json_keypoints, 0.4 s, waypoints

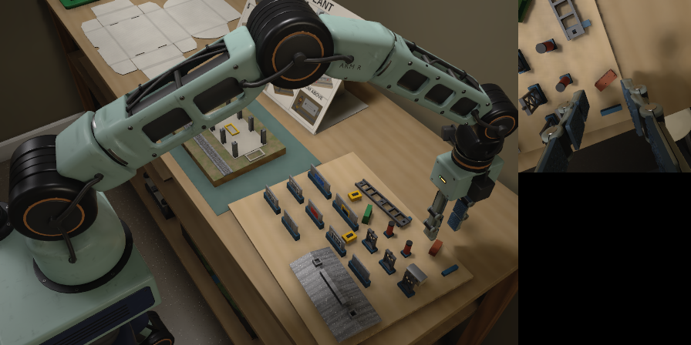R 626 -225 94, 1 0 -100, 98 -18 1, 43. Base. Camera 22 -524 871, 37 58 -73, 83 -55 -2
{"arm": {"points": [625.5, -225.8, 214.1, 595.2, -219.6, 93.9, 657.3, -231.1, 94.3]}, "base": [0.0, 0.0, 0.000]}

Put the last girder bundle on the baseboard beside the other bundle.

{"arm": {"points": [626.7, -225.1, 215.5, 602.1, -205.2, 95.5, 651.4, -244.7, 95.5]}}
